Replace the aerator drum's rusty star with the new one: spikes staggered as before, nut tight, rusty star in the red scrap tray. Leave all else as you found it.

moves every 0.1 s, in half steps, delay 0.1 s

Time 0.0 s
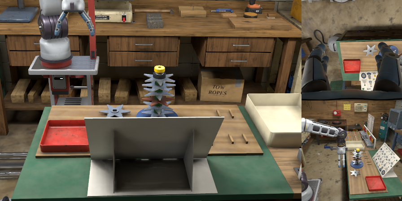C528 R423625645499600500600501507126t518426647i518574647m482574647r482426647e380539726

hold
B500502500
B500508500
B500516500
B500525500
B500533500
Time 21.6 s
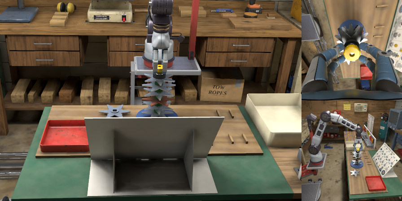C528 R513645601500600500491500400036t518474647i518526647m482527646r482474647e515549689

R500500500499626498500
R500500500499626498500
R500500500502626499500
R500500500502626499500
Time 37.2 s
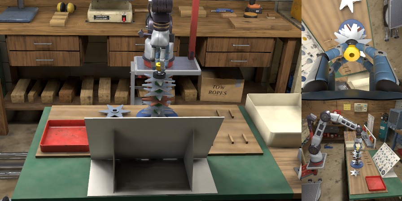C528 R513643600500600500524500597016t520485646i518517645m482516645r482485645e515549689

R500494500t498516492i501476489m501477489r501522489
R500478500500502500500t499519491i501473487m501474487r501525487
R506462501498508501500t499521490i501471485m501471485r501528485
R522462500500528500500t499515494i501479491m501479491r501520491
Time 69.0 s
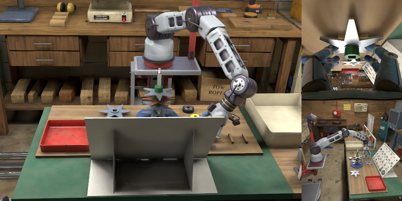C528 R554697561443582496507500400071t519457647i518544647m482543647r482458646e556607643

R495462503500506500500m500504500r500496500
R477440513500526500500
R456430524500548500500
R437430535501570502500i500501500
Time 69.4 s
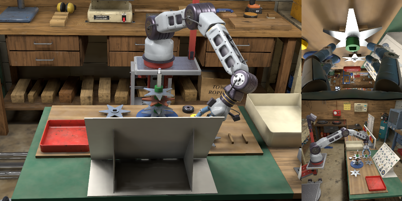C528 R552690562443582500500500400077t519453647i518546647m482546647r482454646e554604643

R425434543501582502500
R420438546501588502500
R419436547503588501500
R419438547503588501500
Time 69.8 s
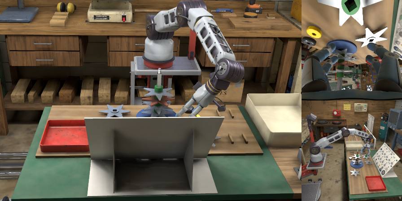C528 R538676571451582529448499415078t519453647i518547647m482547647r482453646e543601641

R415438550504590502500
R416444554504590502500
R419456559504586499500
R437474576502564499500
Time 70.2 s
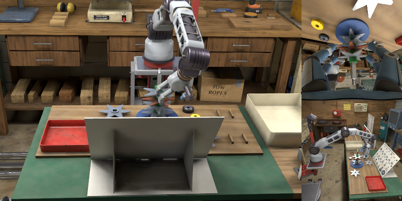C528 R522664582477582553408500461078t519453647i518547647m482547647r482453646e527594641

R461492586502538499500
R484506580501516502500
R491516559
R498516533500500500500
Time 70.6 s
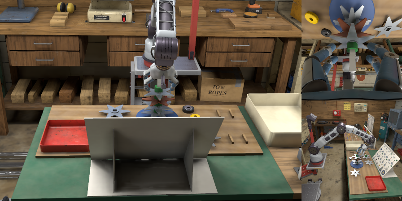C528 R513661598496581558400500493078t519453647i518547647m482547647r482453646e516579651

R498512516
R499508506
hold
hold
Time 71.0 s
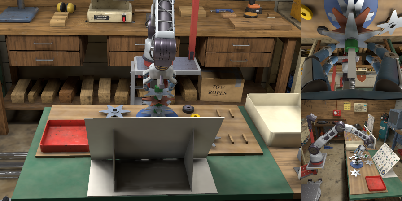C528 R513664603496581558400500493078t519453647i518547647m482547647r482453646e516576653

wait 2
R500512500t500504500i500497500m500496500r500504500
R500520500t500505500i500495500m500495500r500505500
R500520500501502502500t500501500i500499500m500499500r500501500
R500512500t500505500i500493500m500493500r500508500
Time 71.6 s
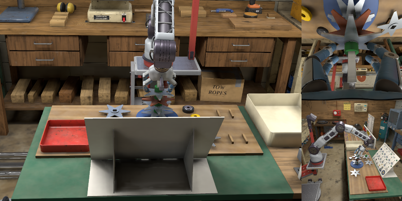C528 R513666603496581559400500493073t519456647i518545647m482544647r482456646e516577652

R502508499t500501500i500499500m500499500r500501500
Rt500504500i500494500m500494500r500506500
R500502500t499500500i500501500m500501500r500498500
Rt500501500i500498500m500498500r500502500
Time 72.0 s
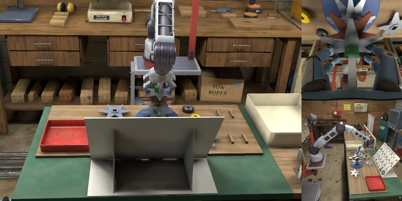C528 R513668603496581559400499494066t519459647i518541647m482540647r482461646e516578652

Ri500500499m500496500r500503500
Rt500506499i500492499m500492499r500509499
Rt500512499i500484498m500484498r500516498
Rt500516498i500478497m500480496r500520496
Rt500514498m500485497r500515497
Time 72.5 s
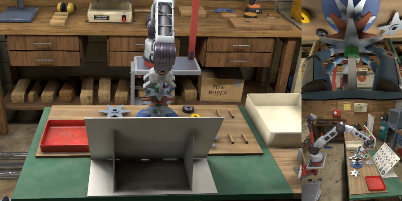C528 R513668603496581559400499494062t518460646i518539646m482532646r482468646e516578652

Rt500518497i500475495m500488497r500512497
hold
hold
hold
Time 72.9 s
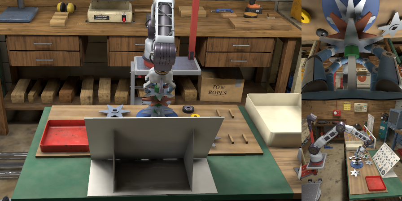C528 R513668603496581559400499494060t518462647i518538646m482515642r482485642e516578652

R500492500
R500482500
R500474500
R500468500
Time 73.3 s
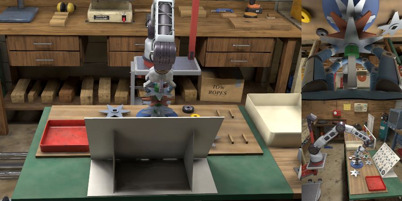C528 R513667603496581559400499494060t519462647i518538646m482514642r482486642e516577652

R499458498
R501446497
R501428497
R502412499
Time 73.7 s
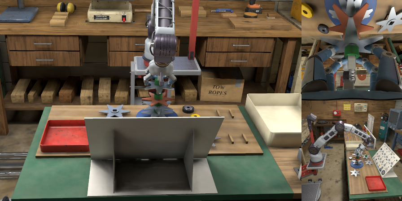C528 R513659603496581559400499494060t519462647i518538646m482514642r482486642e516575654

R500406500
R503408498500502500500
R517426501500510500500
R537448504500522500500
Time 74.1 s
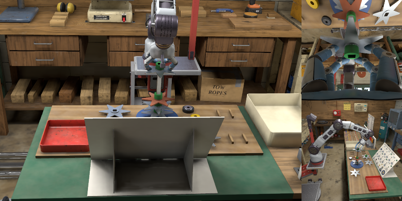C528 R513641603496581559400499494059t519462647i518538646m482514642r482486642e516570659

R562478509502538499500
R583500512502552499500
R597520515500560500500
R600532517500560500500
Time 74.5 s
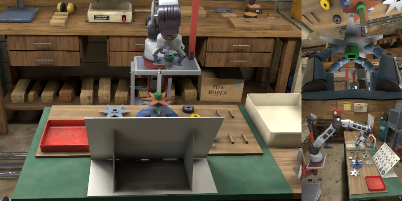C528 R525635605510581558402499518059t519462647i518538646m482514642r482486642e517568661

R592554515500556500500
R584570514499552498500
R578580513499550498500
R575582512499550498500
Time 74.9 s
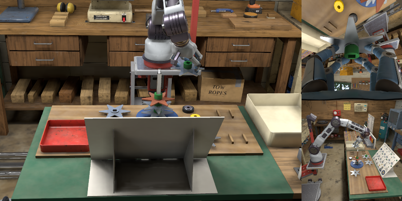C528 R545645608531581550416499554059t519462647i518538646m482514642r482486642e520564666

R575582512500548500500
R577580514498548501500
R577582514498548501500
R575580515498548501500
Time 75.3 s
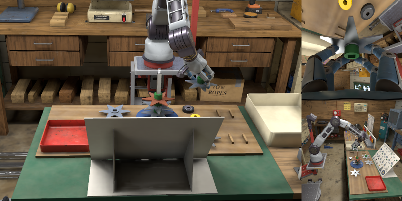C528 R564664610548581535442499582059t519462647i518538646m482514642r482486642e525562668

R575584515498548501500
R575582515498546501500
R569578514498544501500
R564570513498540501500
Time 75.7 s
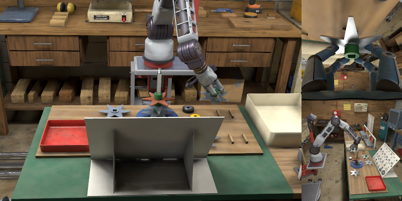C528 R578679612556581520468499595059t519462647i518538646m482514642r482486642e530563667

R548558511498532501500
R532546508498522501500
R517528503498512501500
R508514502500506500500
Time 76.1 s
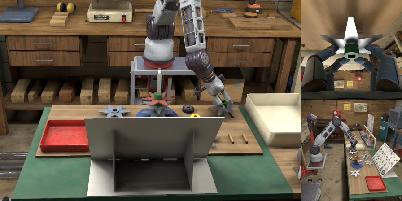C528 R589692614558581506491499600059t519462647i518538646m482514642r482486642e536566666

R503506501
hold
R500500500
R500500500
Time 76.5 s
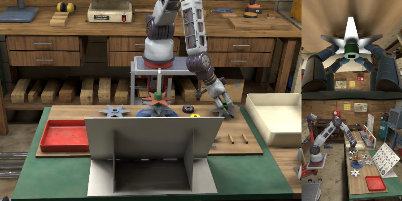C528 R590694614559581505493499600059t519462647i518538646m482514642r482486642e537567665

hold
hold
R502506499498500501500
R502514499499500503500
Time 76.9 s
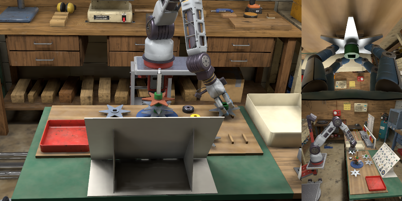C528 R590694614559581504493499600059t519462647i518538646m482514642r482486642e537567665

R503514501499500503500
R502508499
R502504499
R500504500t500513498i500481497
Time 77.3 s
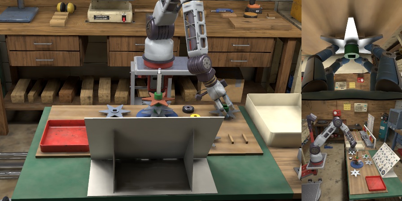C528 R590697614558582504493500600059t519462647i518538646m482514642r482486642e538568664

R500502500t500504499i500494499
Rt500499500i500501500
Rm500501500r500499500
Rt500499500m500502500r500498500
Rt500499500i500500499
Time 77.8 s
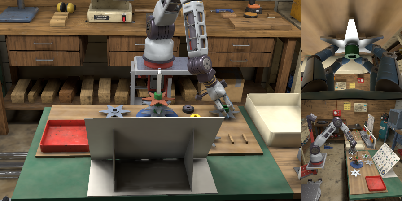C528 R591697614557582504493500600064t519460647i518540647m482515642r482486642e538569663

Rt500497500i500502500m500504500r500496500
Rt500493500i500506500m500511502r500489502
Rt500491500i500509501m500519504r500481504
Rt500495500i500506500m500522504r500478504
Rt500499500i500502500m500517503r500482503
